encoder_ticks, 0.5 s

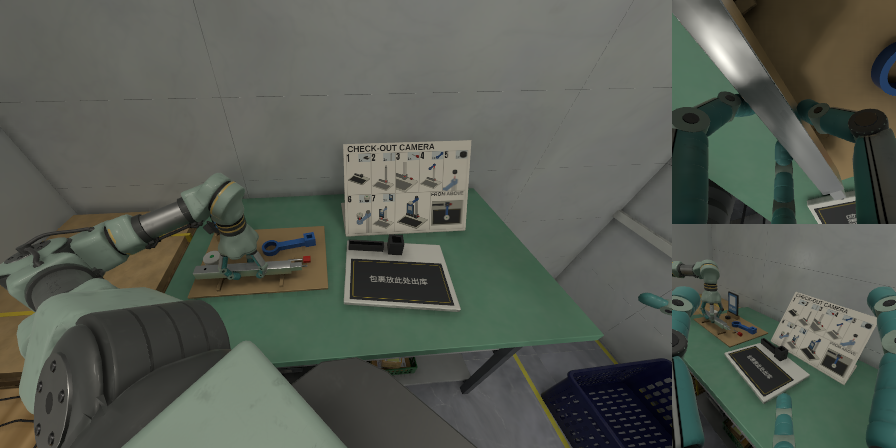R joints 45 36 -12 86 -78 91 -152, 535 -174 346, 8 99 9, 94 -4 -35, 142, tips 0 -82 147, 71 41 147, -71 41 147. L joints -42 68 43 124 -146 120 22, 253 505 69, 1 0 -100, 70 71 1, 41, tips 0 21 146, 27 -16 146, -28 -16 147. Torso joints 355. Base. Head 41 41. Camera 88 56 597, 57 49 -66, 65 -76 0
2561,2459,1913,3028,1158,3084,317,142,0,-82,147,71,41,147,-71,41,147,1569,2818,2536,3462,390,3416,2301,41,0,21,146,27,-16,146,-28,-16,147,355,0,0,2048,2512,2517

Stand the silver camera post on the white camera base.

2560,2459,1913,3027,1158,3084,317,142,0,-82,147,71,41,147,-71,41,147,1579,2832,2560,3456,418,3436,2293,26,0,13,142,26,-11,145,-27,-11,146,355,0,0,2048,2511,2517
